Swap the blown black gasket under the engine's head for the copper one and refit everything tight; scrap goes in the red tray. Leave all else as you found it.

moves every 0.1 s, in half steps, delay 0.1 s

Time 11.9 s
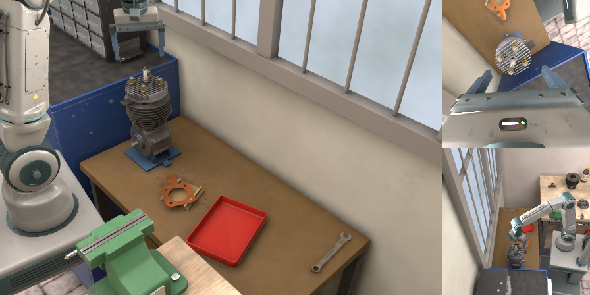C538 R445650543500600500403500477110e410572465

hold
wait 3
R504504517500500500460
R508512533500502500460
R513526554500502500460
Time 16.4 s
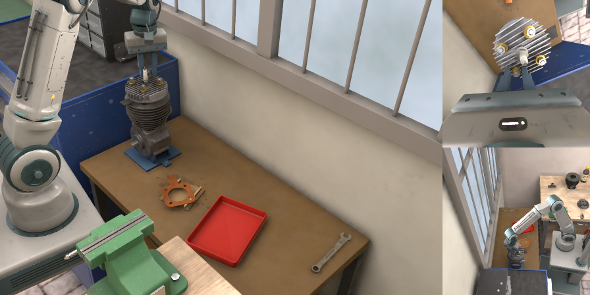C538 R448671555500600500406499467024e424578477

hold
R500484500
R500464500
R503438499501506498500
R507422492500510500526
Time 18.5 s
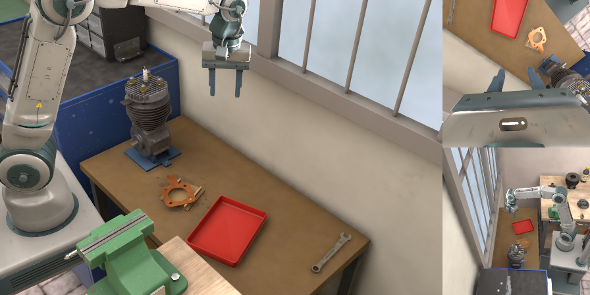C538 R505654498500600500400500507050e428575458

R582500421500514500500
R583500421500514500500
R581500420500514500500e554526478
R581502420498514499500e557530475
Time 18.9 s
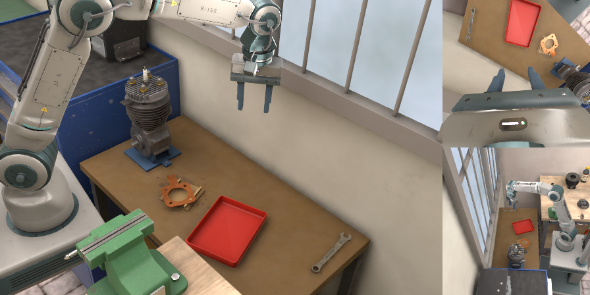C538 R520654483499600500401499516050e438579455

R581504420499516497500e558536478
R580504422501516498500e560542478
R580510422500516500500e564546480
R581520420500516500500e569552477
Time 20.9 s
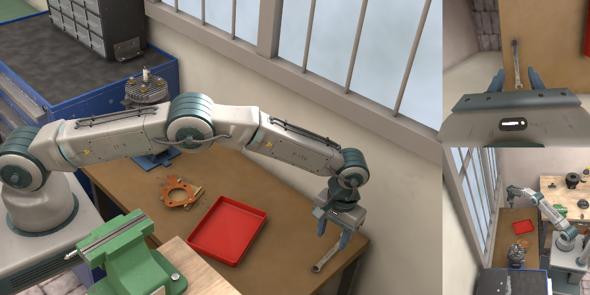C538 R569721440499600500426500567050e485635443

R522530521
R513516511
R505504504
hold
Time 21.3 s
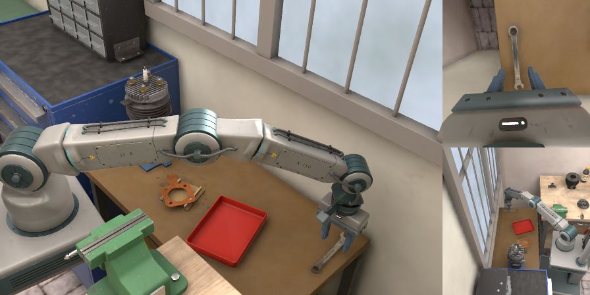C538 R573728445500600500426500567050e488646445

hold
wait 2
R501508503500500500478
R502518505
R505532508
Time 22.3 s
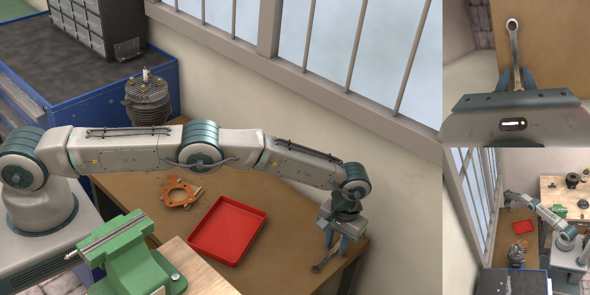C538 R574736446499600500426500567028e490654447

hold
hold
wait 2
R501500498
hold
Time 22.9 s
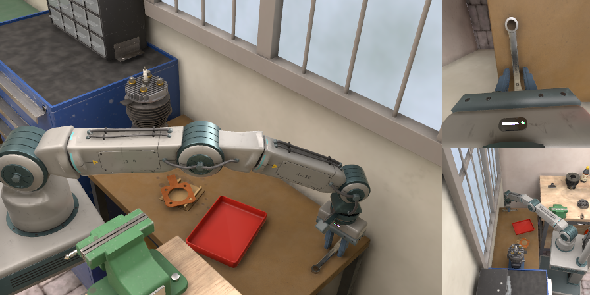C538 R574737447500600500426500567028e490655447

hold
hold
R500502500
R500504500
R500508500
R500500500
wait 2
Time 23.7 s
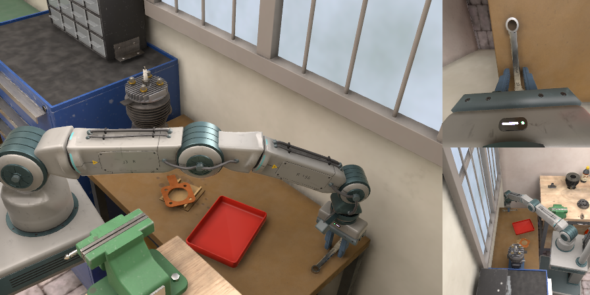C538 R574737446500600500426500567028e490655447

hold
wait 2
R499500497500500500472
hold
hold
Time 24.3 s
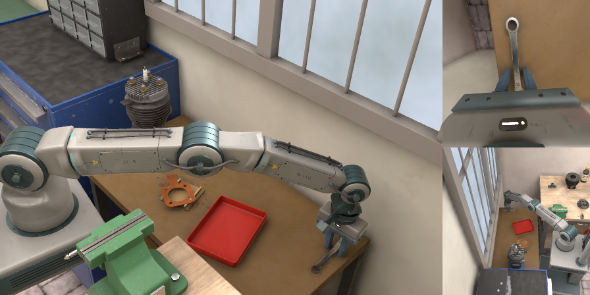C538 R574737446500600500426500567022e490655447

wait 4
R501500503
hold
hold
hold
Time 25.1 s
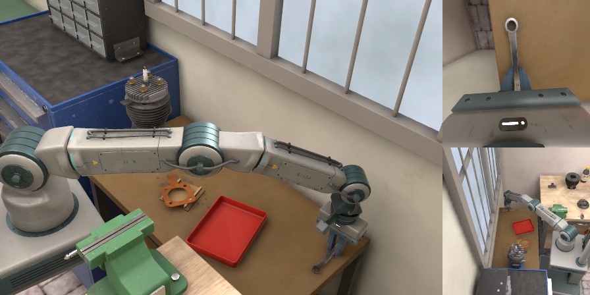C538 R574737446500600500426500567013e490655447

R498484499
R496468499501500498500
R485446488
R473434476
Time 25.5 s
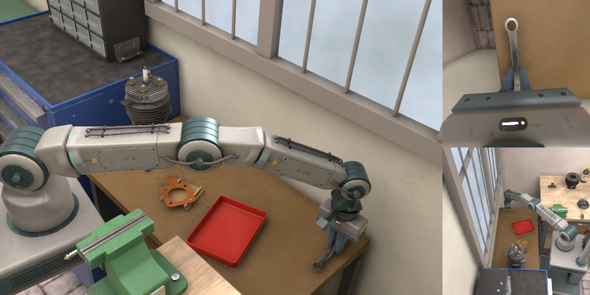C538 R574733446500600500426500567013e489652446

R466418467
R462408466499496502500
R468398472499486502500
R476392480500476500500
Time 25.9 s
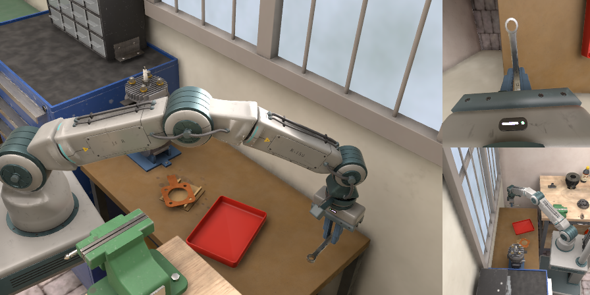C538 R568719440501600500426500567013e484632443

R484388492500470500500
R486388499500470500500
R484390509500468500500
R478392517500466500500e469450497
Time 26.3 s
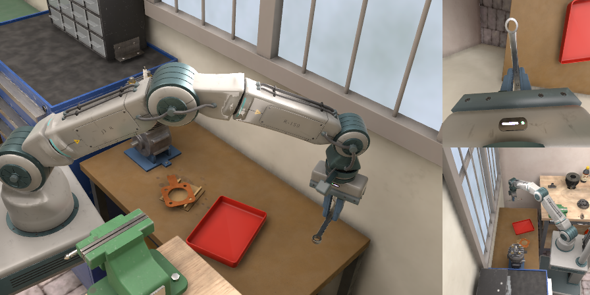C538 R564694438501600500413501550013e478618441

R468396526500462500500
R460404536500462500500
R451416549500462500500
R443426559499462502500
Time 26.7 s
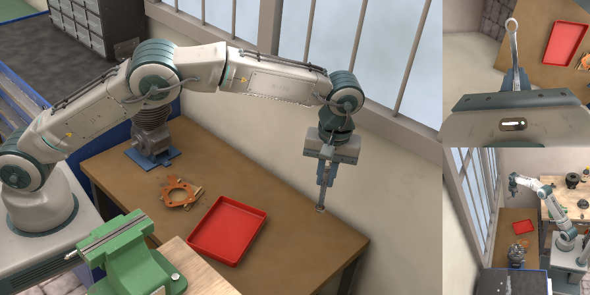C538 R557673444501600500403501525013e470606442

R435440567499462502500
R431452572500464500500
R427468577500466500500
R426478581500466500500
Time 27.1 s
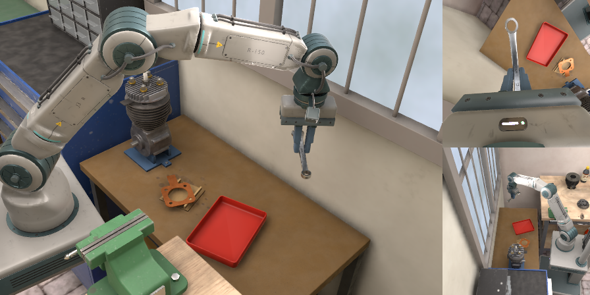C538 R544662458501600500400501499013e458593446

R425488582499468502500e447458516
R424492584500470500500e449464515
R425496582500472500500
R425498582500472500500
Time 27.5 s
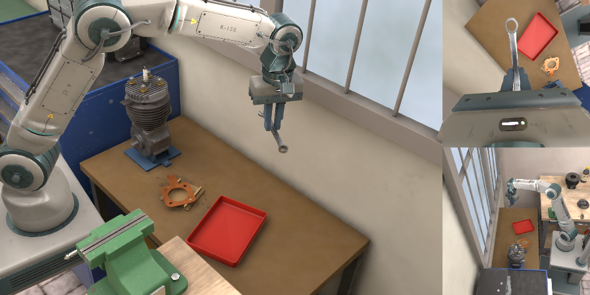C538 R529660475501600500403501477013e447584450

R424500584499472502500
R426500585502474501500
R426500585502472501500
R425498582500472500500
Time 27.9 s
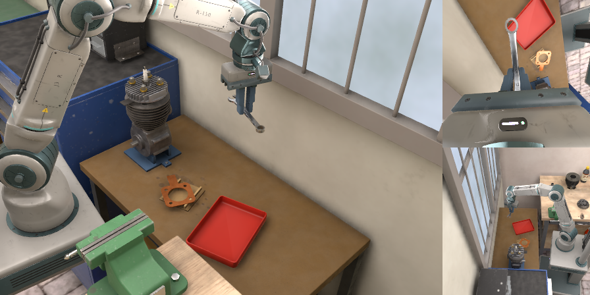C538 R513660492501600500409501458013e437579454

R425500582499472502500
R425500582500472500500
R425500582500472500500
R425498582500472500500e483494515
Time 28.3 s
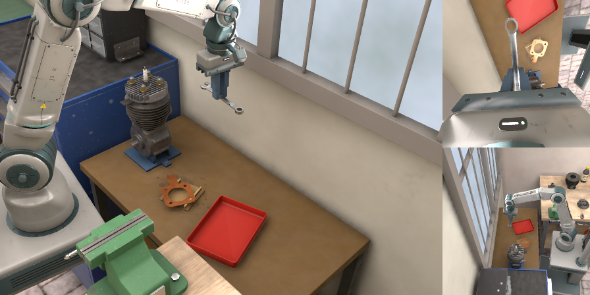C538 R500660507500600500418500443013e431576459

R424498584500472500500
R428502581502472501500
R428510581502470501500
R435524573499470502500
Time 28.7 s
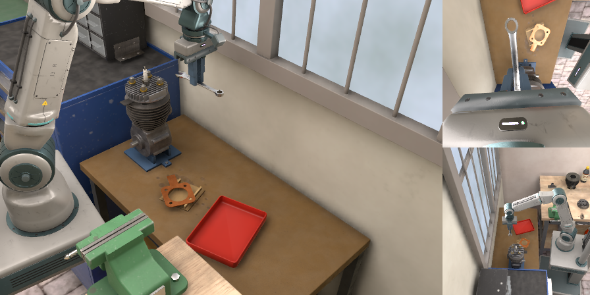C538 R483660526501600500433501426013e427575462

R458542548499476502500
R481552521500482500500
R494540504
R498522499
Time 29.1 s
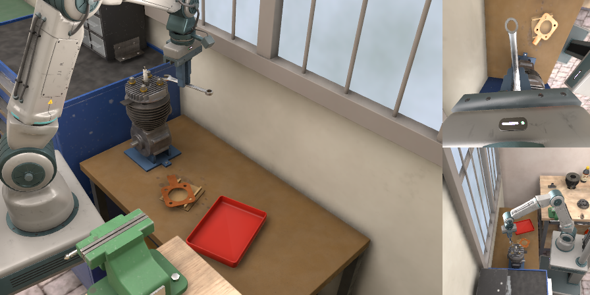C538 R475669535500600500446500416013e429577467

R502508501
hold
hold
hold
R498482499500496500500
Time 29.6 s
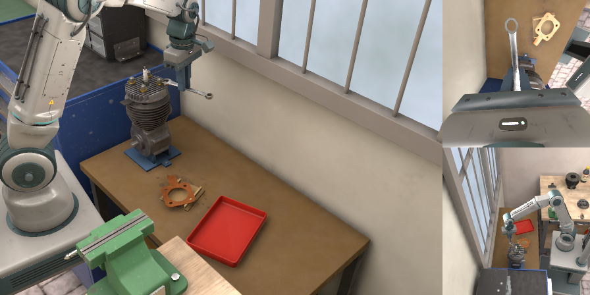C538 R476671535500600500446500416013e430578467

R499468502500490500500
R499460514502464501500
R498464532500438500500e519508501
R499476553500422500500
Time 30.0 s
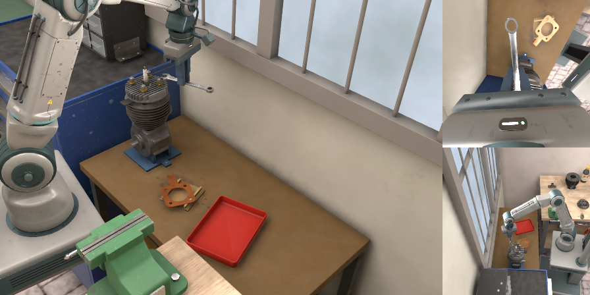C538 R475665536500600500455500411013e429577467

R499490568500420500500
R497504574500420500500
R495514567501422498500
R498528544503434499500
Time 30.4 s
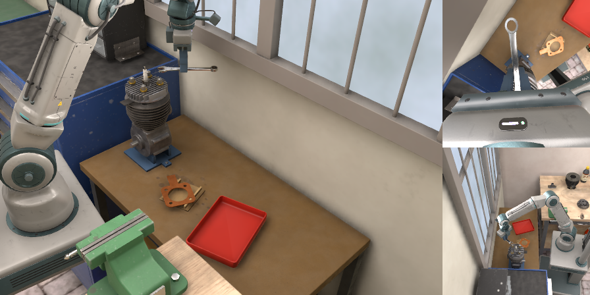C538 R475662547500600500502500400013e438582472

R499538523502448501500
R500534506500470500500
R499520502500488500500
hold
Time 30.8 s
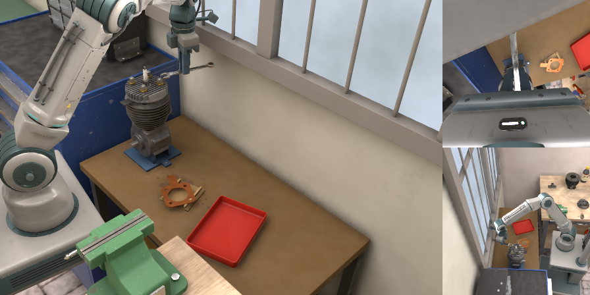C538 R475669555500600500545500411013e443587476

hold
hold
hold
hold
R497500497
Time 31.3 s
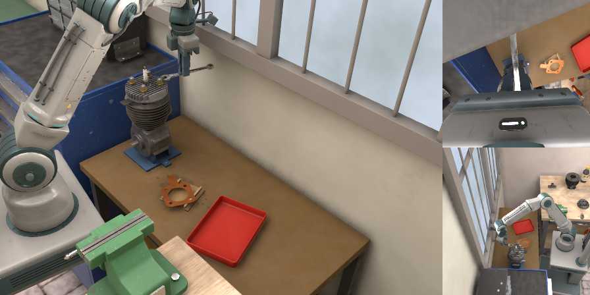C538 R475670555500600500546500411013e444587476

R496500494
R492502493
R492504493
R491504490
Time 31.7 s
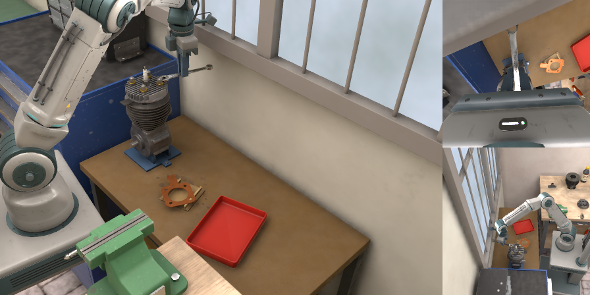C538 R474671554500600500546500411013e443586475

R493500491
R493500491
R495500492
hold
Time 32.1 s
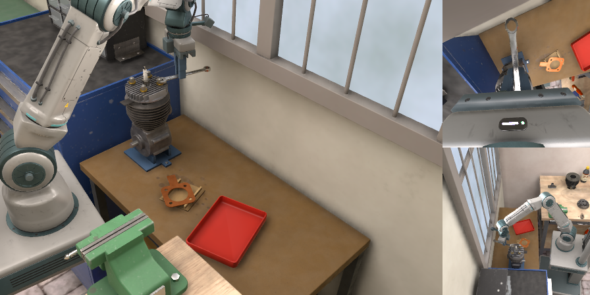C538 R472671552500600500546500411013e442585474

hold
hold
R499498502500492500500
R496498505500484500500e509506499
R494500510500476500500
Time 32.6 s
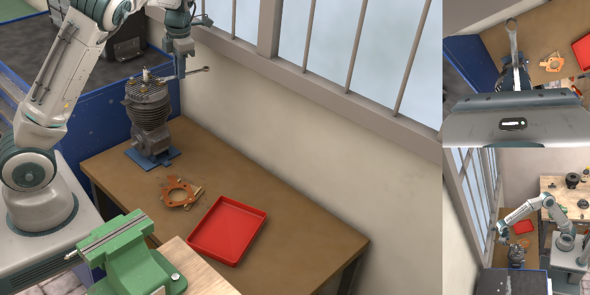C538 R472671552500600500548500412013e441585474

R491500512500470500500
R487498516502462501500
R481498521502456501500
R478498524503452499500
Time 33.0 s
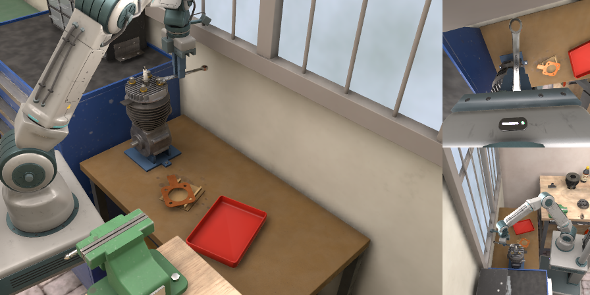C538 R471671553500600499558499419014e443586474

R476498523502454501500
R482500512502464501500
R492500505502480501500
hold
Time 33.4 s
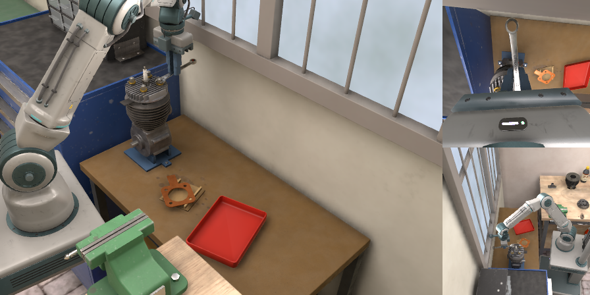C538 R467671557500600500580500440013e444588476

R498498499500496500500
hold
hold
R503500497500506500500
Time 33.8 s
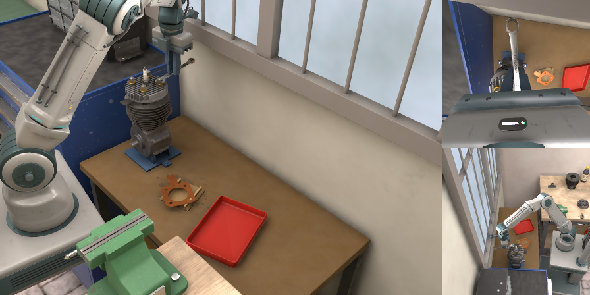C538 R467671558500600501582500442013e444587476

R503500497500510500500
R505498504
R506498513
R507500520
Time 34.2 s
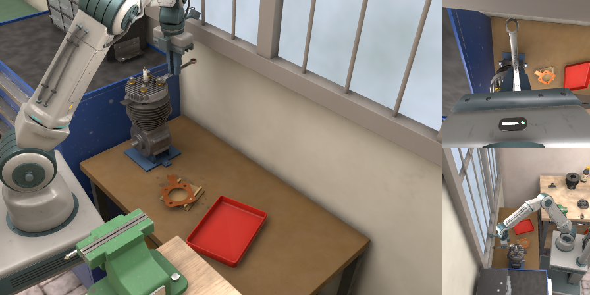C538 R467671558500600501579500439013e444587476

R508498518
R505484510
R499464502
R485440488500496500500e484482481
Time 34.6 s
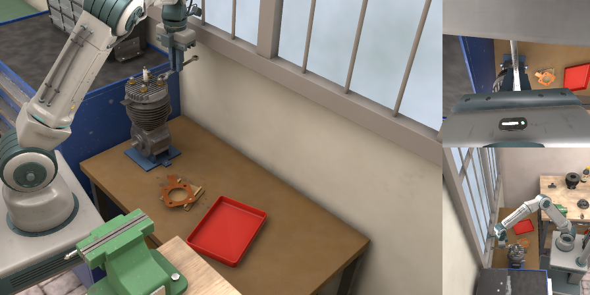C538 R469670561500600500579500439013e446589478

R473420475500492500500e472472468
R466406467500488500500e459464462
R462400466500490500500e452462464
R459400467498490499500
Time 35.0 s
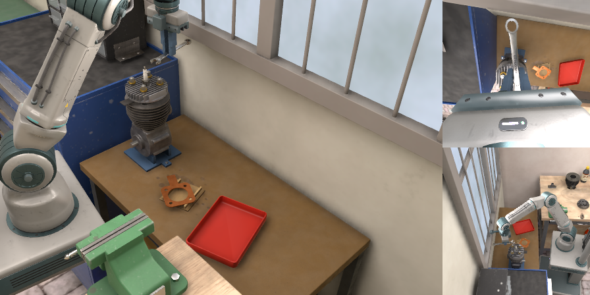C538 R463652556500600501582500443013e440584473

R458400464497490501500
R457400466499490502500
R455402467500490500500
R450404468500488500500
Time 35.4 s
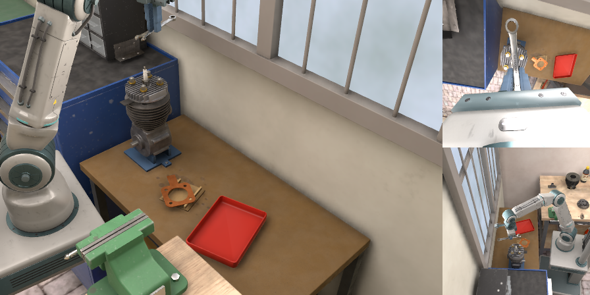C538 R455632549500600500586500449013e429577466

R443408471500484500500
R431426479500482500500
R416448491498478499500
R400472502498480499500
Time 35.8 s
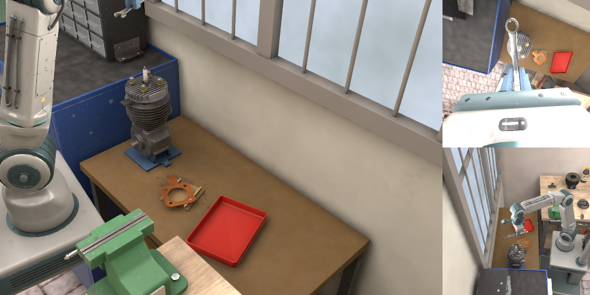C538 R442615544500600501591500459013e417572462

R397494511500484500500
R417530519499482502500
R448560529499478502500e517504511
R488586536499478502500e545510517
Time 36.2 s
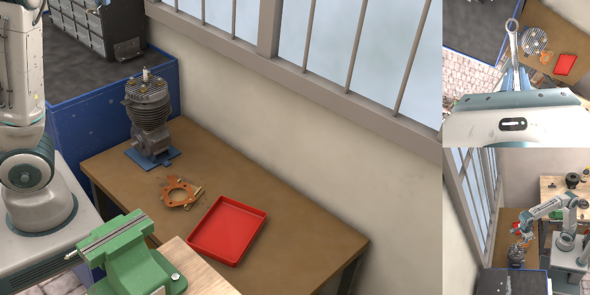C538 R424614546501600500595499470013e408571461

R513598537502482501500e557514524
R525602535502486501500
R529602535502490501500
R536602535500492500500
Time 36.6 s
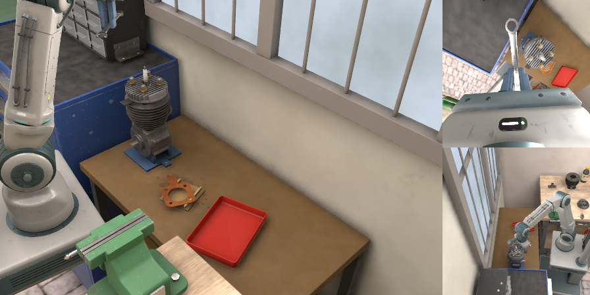C538 R426636555500600500599500484013e419573466

R537600536501492498500
R537600536501490498500
R534596533502490501500
R528584526502490501500e551536535
